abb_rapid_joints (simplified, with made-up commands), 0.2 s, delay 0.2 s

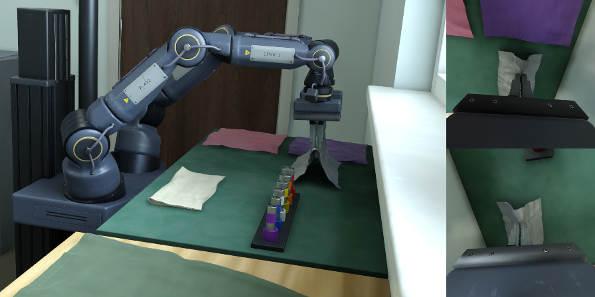R joints -31 54 -29 45 2 85 -78, 619 -76 869, 7 0 -100, -100 1 -7, 2. L joints -15 51 11 46 -28 88 -67, 619 84 869, 7 -1 -100, 100 0 7, 2. Torso joints 312. Base. Camera 678 -1469 1206, -20 95 -25, 97 22 6
T_ROB_R: MoveAbsJ [-30.7,54.1,-29.0,44.7,2.5,85.3,-77.9], v10, fine, tool0;
T_ROB_R: g_MoveTo 2.2;
T_ROB_L: MoveAbsJ [-14.9,51.2,10.9,45.8,-28.4,87.6,-66.5], v10, fine, tool0;
T_ROB_L: g_MoveTo 2.2;
Set_torso [311.9];
Set_base [0.0,0.0,0.0];

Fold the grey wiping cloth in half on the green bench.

T_ROB_R: MoveAbsJ [-33.7,49.4,-29.5,48.6,1.1,84.7,-77.0], v100, fine, tool0;
T_ROB_R: g_MoveTo 0.2;
T_ROB_L: MoveAbsJ [-16.0,46.7,11.1,49.4,-28.4,87.5,-65.3], v100, fine, tool0;
T_ROB_L: g_MoveTo 0.8;
